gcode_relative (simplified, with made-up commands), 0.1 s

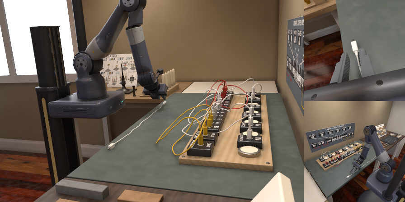R 359 178 870, 2 81 -59, 100 -3 -1, 21. Base. Camera 815 -1194 1187, -34 91 -22, 94 33 -7

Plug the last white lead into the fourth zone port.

G4 P0
